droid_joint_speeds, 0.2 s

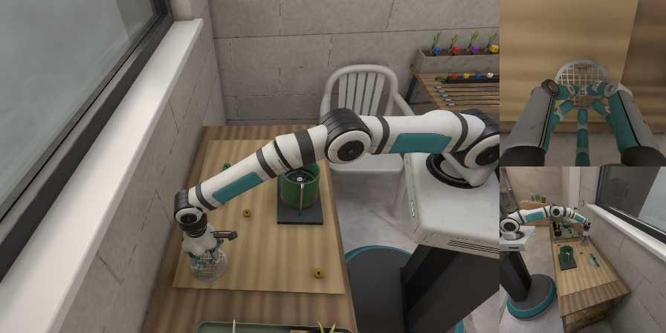R joints -24 72 46 0 62 -24, 719 300 60, 0 0 -100, 67 74 0, 33, tips 0 -25 147, 23 -8 147, 14 20 147, -15 20 146, -24 -7 147. Torso joints 728. Base. Camera 411 694 903, 23 -67 -70, -96 -27 -6

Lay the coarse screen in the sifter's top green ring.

[0.00, 0.05, 0.00, 0.00, -0.05, 0.00, 0.79, 0.000, 0.000, 0.000, 0.000, 0.000, 0.000, 0.000, 0.000, 0.000, 0.000, 0.000, 0.000, 0.000, 0.000, 0.000, 0.000, 0.000, 0.000, 0.00]
